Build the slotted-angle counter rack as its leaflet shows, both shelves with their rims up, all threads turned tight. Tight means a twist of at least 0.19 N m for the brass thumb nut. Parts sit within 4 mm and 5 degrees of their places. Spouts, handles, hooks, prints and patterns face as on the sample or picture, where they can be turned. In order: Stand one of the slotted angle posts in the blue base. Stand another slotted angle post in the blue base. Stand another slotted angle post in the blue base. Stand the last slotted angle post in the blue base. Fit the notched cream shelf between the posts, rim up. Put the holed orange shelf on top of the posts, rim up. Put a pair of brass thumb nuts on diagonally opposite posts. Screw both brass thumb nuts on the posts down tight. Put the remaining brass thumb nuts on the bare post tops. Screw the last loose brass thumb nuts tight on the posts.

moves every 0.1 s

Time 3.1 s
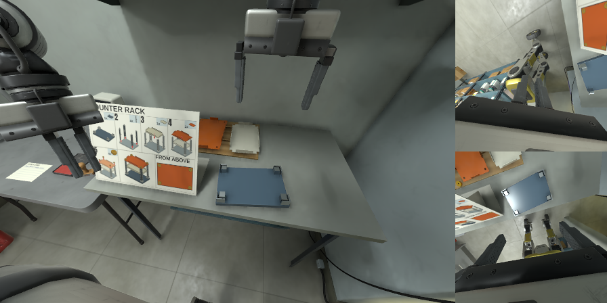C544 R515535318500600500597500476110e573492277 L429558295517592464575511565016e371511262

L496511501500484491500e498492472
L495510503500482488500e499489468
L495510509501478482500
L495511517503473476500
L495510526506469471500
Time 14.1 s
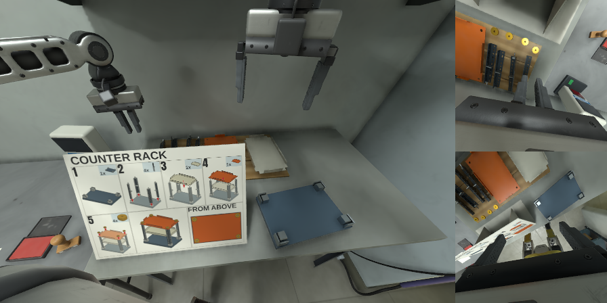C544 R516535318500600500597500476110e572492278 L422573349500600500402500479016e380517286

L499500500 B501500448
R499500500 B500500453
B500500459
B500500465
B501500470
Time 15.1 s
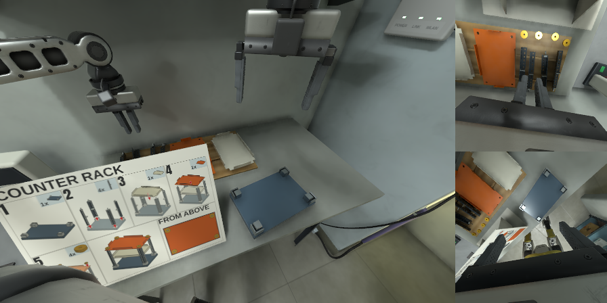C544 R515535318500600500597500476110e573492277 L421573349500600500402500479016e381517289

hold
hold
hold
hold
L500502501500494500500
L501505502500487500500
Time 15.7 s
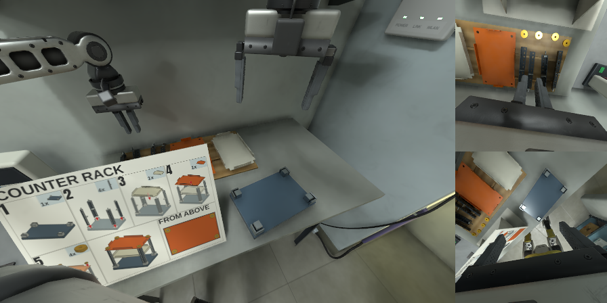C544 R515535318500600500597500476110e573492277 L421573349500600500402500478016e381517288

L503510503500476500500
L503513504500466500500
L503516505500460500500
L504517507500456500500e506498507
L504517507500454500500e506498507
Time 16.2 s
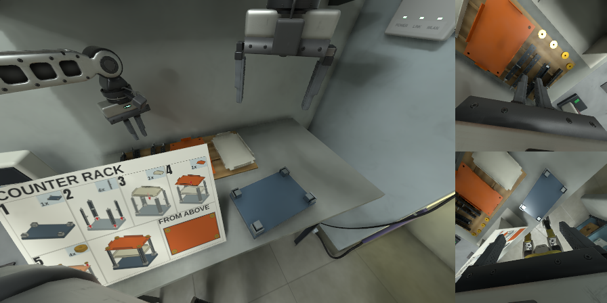C544 R515535318500600500597500476110e573492277 L423581351500600500437500422016e383518291

L504516506500454500500e504504506
L504518505500454500500e504508507
L504518506500453500500e504506506
L504517506500453500500e506503508
L504517506500454500500e507501508
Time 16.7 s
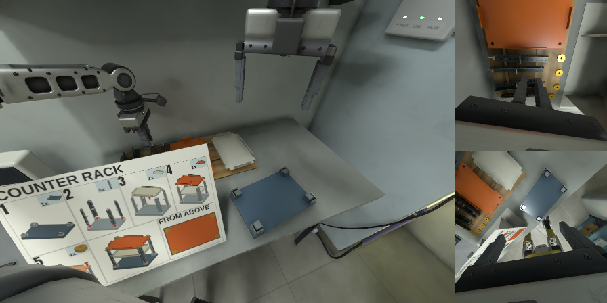C544 R515535318500600500597500476110e573492277 L425590354500600500520500402016e386521296

L504518506500454500500
L504518506500454500500
L504517506500454500500
L504517506501454500500
L504517506501454500500
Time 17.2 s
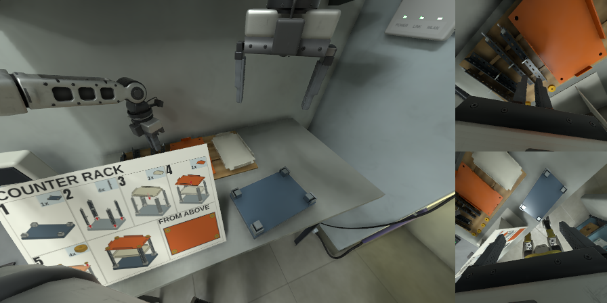C544 R515535318500600500597500476110e573492277 L427600358500600500588500453016e390523300

L504517506500454500500
L503516506500457499500
L503515505500462499500
L503511503500472500500
L502506502500482500500
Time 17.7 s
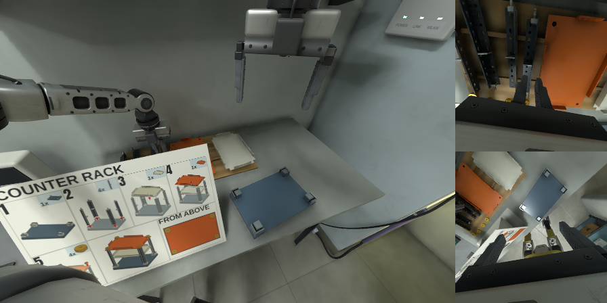C544 R515535318500600500597500476110e573492277 L429608360500600500598500520016e394526304

L501502501500492500500
L500501500500498500500
hold
hold
L500505500
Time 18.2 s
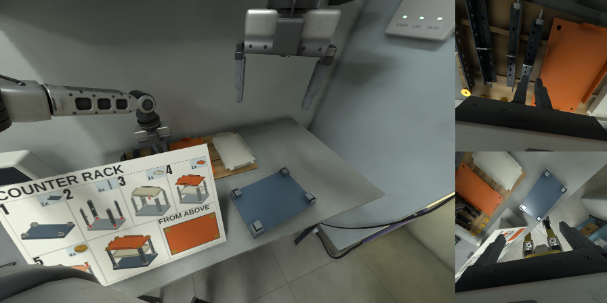C544 R515535318500600500597500476110e573492277 L429609361500600500595500531016e394527304

L499511500
L499518500
L499523500
L500522499
L500518500
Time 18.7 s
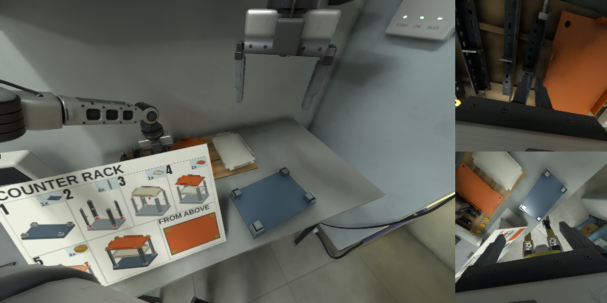C544 R515535318500600500597500476110e573492277 L429618360500600500595500531016e396531305

L500512500
L500508500e502500501
hold
hold
hold
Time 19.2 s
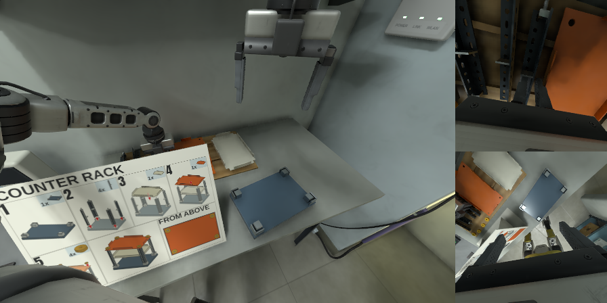C544 R515535318500600500597500476110e573492277 L429622361500600500595500531016e397532306

L500500500500500500484
hold
hold
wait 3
R499502502500506501460 L500495500
R499504504500513503460 L500488500
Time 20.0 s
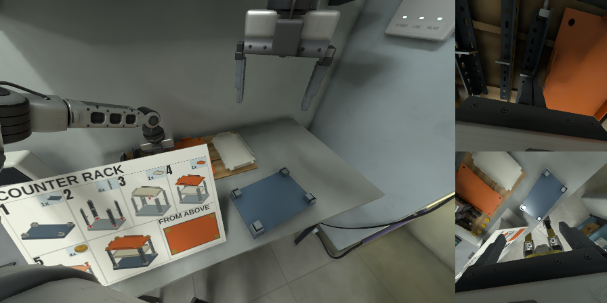C544 R515535318499600500596500472095e573492277 L429622361500600500595500531001e397532306

R498508506500523506460 L502480499500503499500
R497511508500532509474 L507475499500507498500
R496514510498539510500 L514476497500514495500
R496514512497543511500e510503497 L519481496500521492500
R496515513495544512500e510503497 L523486495500526490500
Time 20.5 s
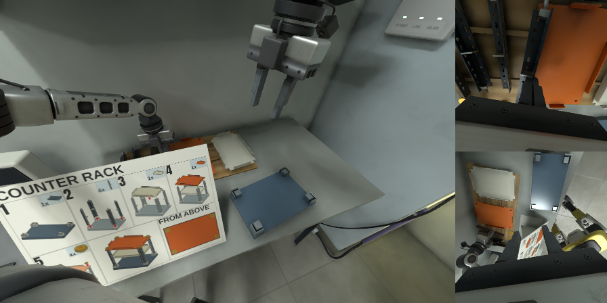C544 R513541323484599503560512421044e578494276 L434611359507600499599493511001e393529304

R496514513494543513500e510505498 L527488494501529489500
R496514512492543513500e510506498 L528490494502530489500
R496514512490543514500e509506499 L527490494503529488500
R496514513488542514500e508507499 L527490494504529487500
R496514512486541514500e507507500 L527490494506529487500
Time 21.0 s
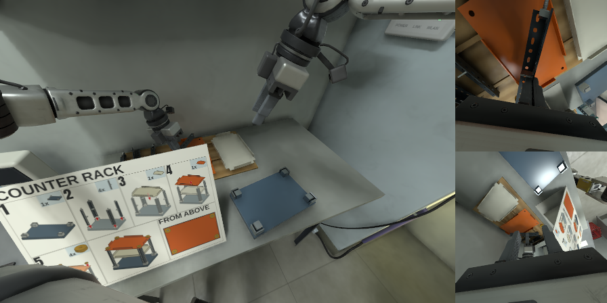C544 R512549330466594508489504401044e582497275 L448605356526597494589474462001e394530304

R496514512485540515500e508508500 L528489494508529487500
R496514512483539515500e506508501 L528489494509528487500
R496513512481539515500 L527489494510528487500
R496513513480538516500 L527489494510528486500
R497514513478537516500 L527489495512527486500e502505501
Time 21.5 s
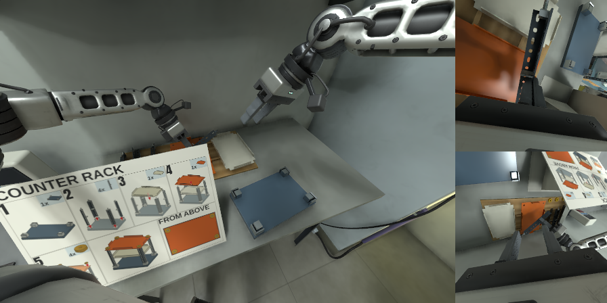C544 R509557337446583512426460446044e586502276 L464598352547588489542467415001e394533304

R497513513477535516500 L527489495513526486500e502504501
R497512511478532515500 L527488494514525485500e502506501
R497511510480528514500 L526488494514524485500
R497507507485520511500 L525489495515522486500
R499505504490512507500 L522491495514519487500
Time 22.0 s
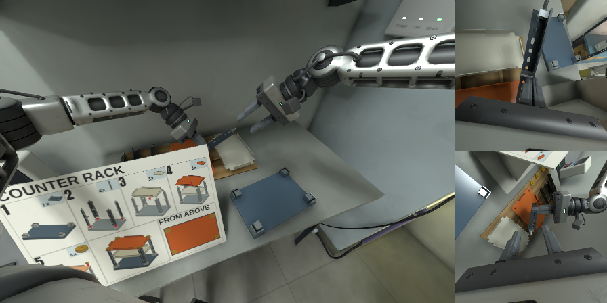C544 R507564343432572517429431510044e587508278 L479593349563576485492487401001e396537305

R500502502495506503500 L516493496510514490500
L510495498507509494500
L505498499503504497500
L501499499501501499500
hold
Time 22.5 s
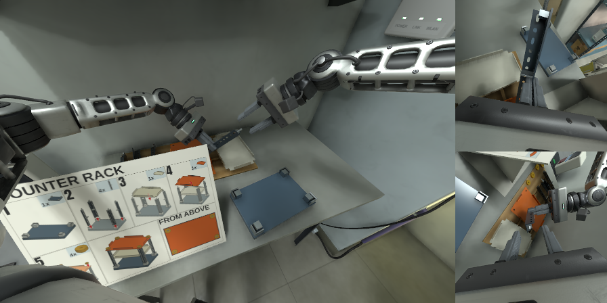C544 R508564344431571517431429517044e587508278 L484591348569571483476500403001e397540306

hold
R495504501
R490510503
R484517504 L500500501
R480522504
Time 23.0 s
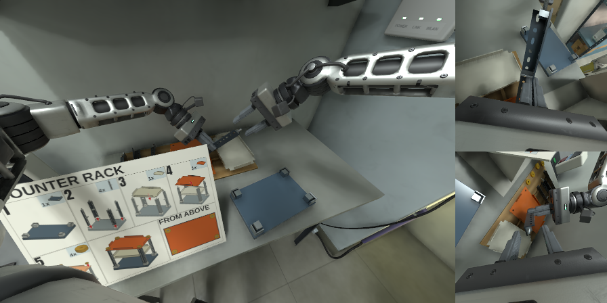C544 R503568345431571517431429517044e584511281 L484591348568571483476500403001e397540306

R481521504
R484517504501501500500
R489511503
R494506501
hold
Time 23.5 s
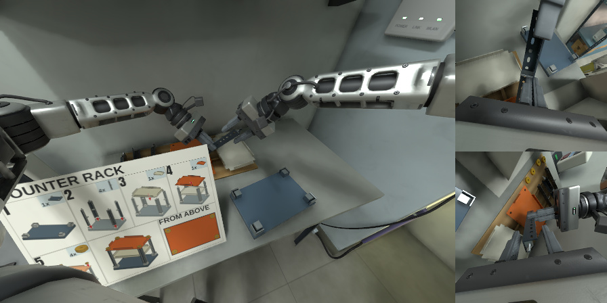C544 R496576346432571518432429517044e579515285 L484591348568571483476500403001e397540306

hold
R500500500
hold
R500500500500500500460
R500500500500500500460
R500500500500500500460
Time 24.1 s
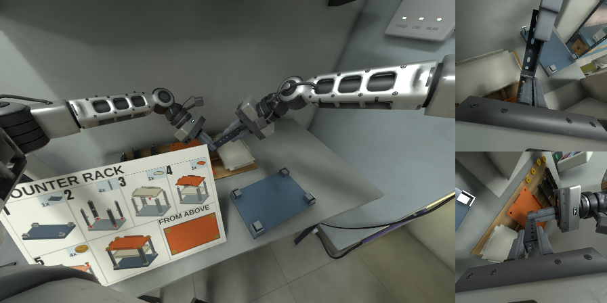C544 R496576346432571518431429517023e578515285 L484591348568571483476500403001e397540306

R500500500500500500490
R500500500500499500490
R500500500500499500490
hold
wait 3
L500500499500501500515
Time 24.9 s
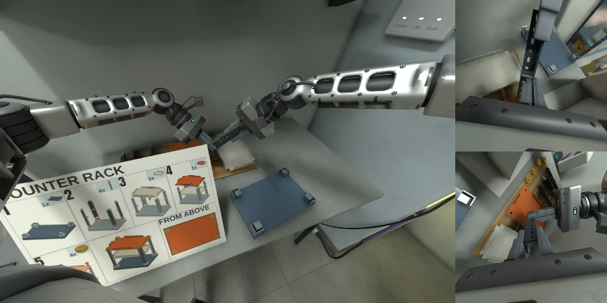C544 R496576347432571518431429517023e578515285 L484591348568571483476500403001e397540306

hold
R500499500500500501500 L500500500
hold
hold
hold
L496496501
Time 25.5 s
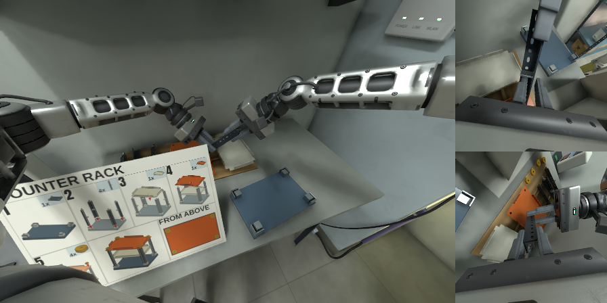C544 R496576347431570518432429517023e579515285 L484591348568571483475500403016e397540306

L492492502499499500500
R502500499503497498500 L485489503498497502500
R506501499506493495500 L478489505496494504500
R513501499510486491500 L473495505491488508500e490488493
R521500498515479487500 L470503506486482512500e492487494
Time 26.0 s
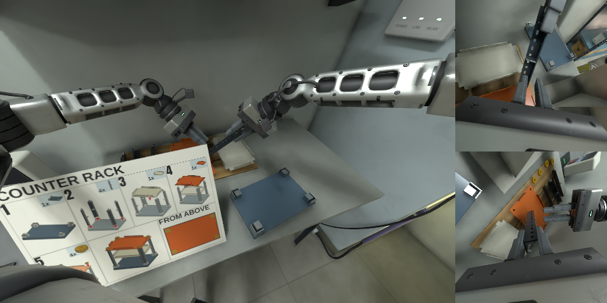C544 R499577346435574516425434503023e579514285 L474586350565574485486492401016e393536303

R528498497518473484500 L469509506484477515500
R533496497519470482500 L468513506483473516500
R538496498518468482500e508490493 L467515506484471516500
R540494497516466482500 L467515506485470516500
R542494497514465483500 L468514505486470516500
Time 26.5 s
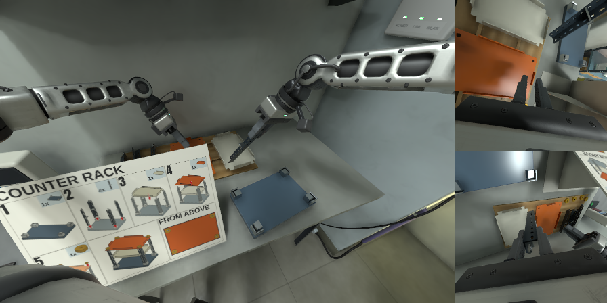C544 R518575344455588511426469440023e583510281 L457593354548587489541467415016e390532301

R543493498513464484500 L468515505488469516500
R543494499511463484500 L467514506490468515500
R540494500509462484500 L467514506491467515500e499494498
R537496501507462484500 L467514506492466515500e499493498
R535498501506462485500 L468514506494466514500e500496500
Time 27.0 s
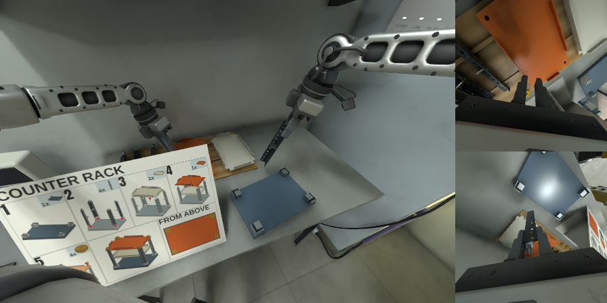C544 R540571344478597505480500402023e587509278 L439601357526596494589474463016e389529300

R530500502504462486500 L467514506495466513500e500498500
R525502503502464487500 L467513506497466513500
R517506503500470489500 L470512505499468512500
R511508502500479493500e494500504 L473511505500471511500
R505507501500488496500 L480508503500478508500
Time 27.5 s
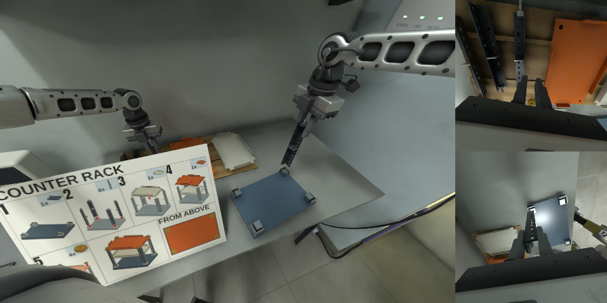C544 R552573345498600500539501408023e585509280 L421607360505600499597496523016e389528299

R502504500500495498500 L488505502500487505500
L494502501500494502500
R500501500
hold
hold
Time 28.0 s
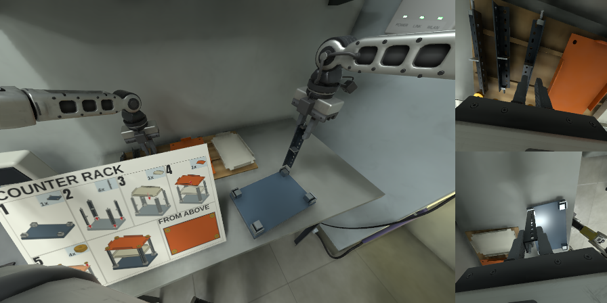C544 R553574345500600500543500410023e584509280 L418609361500600500594500535016e389529300

R499501500 L500506500
R499503500499500501500 L500512499
R500506499 L500518500
R500507499 L501522500
R500508500 L501522500
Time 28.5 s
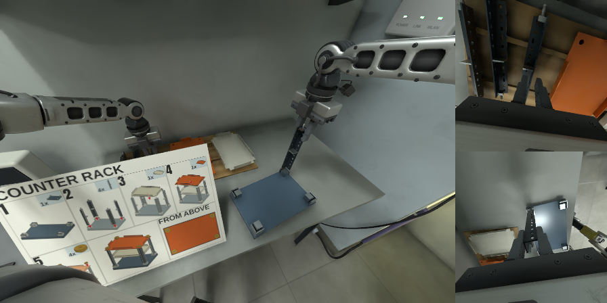C544 R553577345499600499543500410023e584510281 L418616361500600500594500535016e390532301

R500508500 L500518500
R500510500 L500512500
R500511500 L500507500
R500511500 L500504500
R500510500
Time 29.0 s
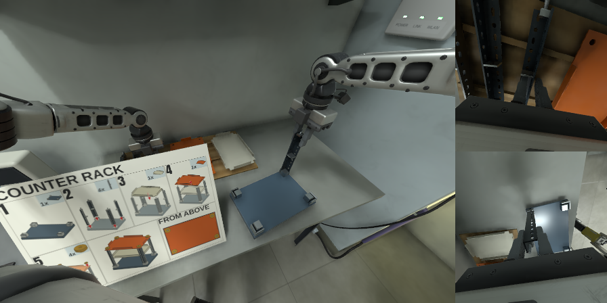C544 R553582345499600499543500410023e584513281 L418622361500600500594500535016e392534302

R500508500
R500505500
R500502500
hold
hold
R500500500
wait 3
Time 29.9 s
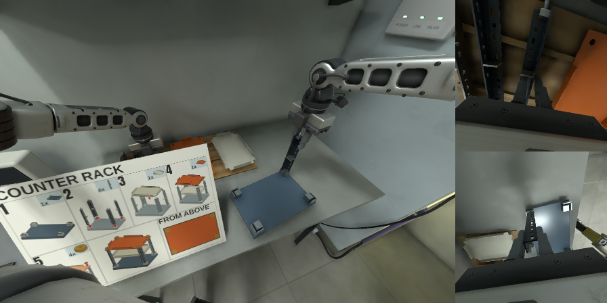C544 R553585344499600500543500410023e584514282 L418622361500600500594500535016e392534302

R500500500500500500521 L500500500500500500484
hold
hold
hold
hold
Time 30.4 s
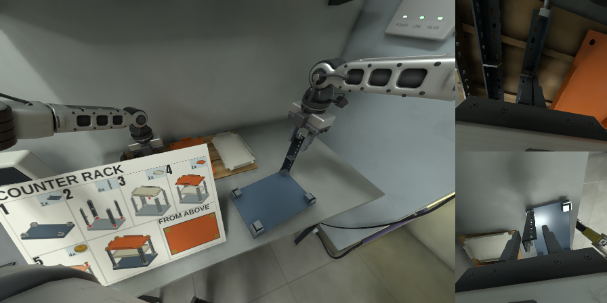C544 R553585344499600499543500410044e584514282 L418622361500600500594500535001e392534302

hold
R500493500 L500495500
R499484500 L501488500
R496471499500502502500 L503480499500503499500
R491464498500504504500 L507475498500507498500
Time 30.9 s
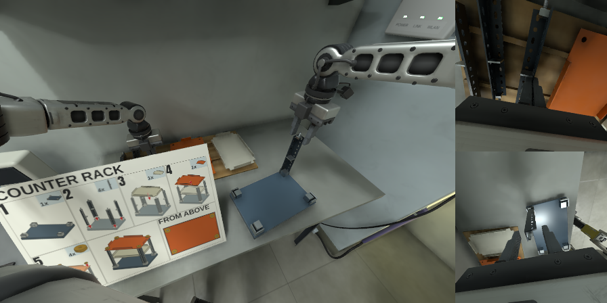C544 R551575344497600500541501409044e585511281 L419616360501600500595499532001e390533301

R480468496501509509500 L515476495500514495500
R468477493502514516500 L522481492500521492500
R457487490501518521500 L527486491500526490500
R450494489500520524500e514504492 L531489490501530489500
R447497489499521526500e514507493 L531490489502531488500
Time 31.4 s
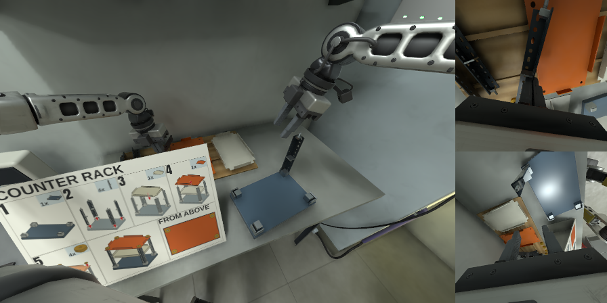C544 R530566340464593508509512401044e589509277 L433607356517598496597482486001e388531299

R448496489497520527500e513510494 L531490489504530488500
R451496489495518526500 L532489489505530488500
R456496490495516524500 L532489489506530487500e500501501
R468497493496511518500 L532490490507529487500e501500501
R481498496497506511500 L531490490509528487500e502502501
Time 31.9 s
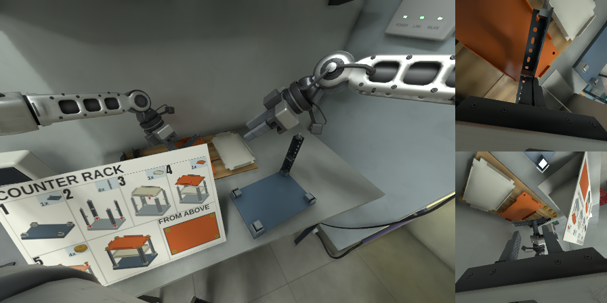C544 R509564336434574516478502402044e594515275 L449602350535593492572467439001e388532299

R491499498498503505500 L531489489510528486500
R497500499 L531488489511528486500
L531489490512527486500
L531489490513527485500
L531489489514526485500
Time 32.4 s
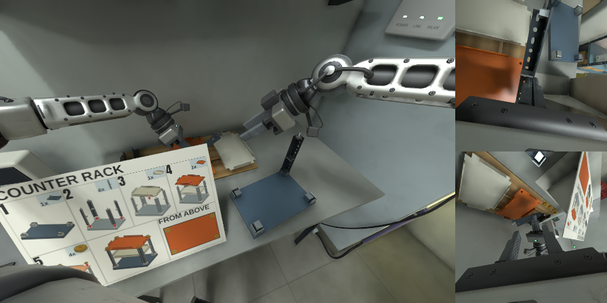C544 R506564335432571517476500403044e594515275 L467595343556582487516473405001e388535299

L531488489515525485500
L529489490516522486500e503503503
L526490491514519487500
L518492494511514490500
L511495496507509494500
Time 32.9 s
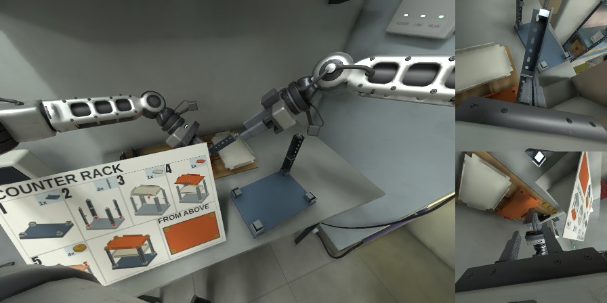C544 R506563335432571517476500403044e594515275 L481589339568572484478498402001e390537301

L505498498503504497500
hold
L500500500500500500500
hold
R499501500
R496505501
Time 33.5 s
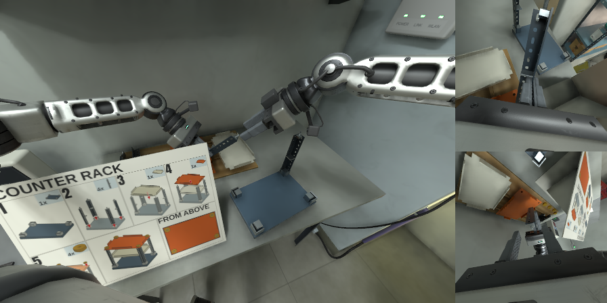C544 R506564335432571517476500403044e594515275 L481589338569571483476500403001e390537301

R491510502501500501500
R484516503
R480521504
R481520505
R484517504500501500500
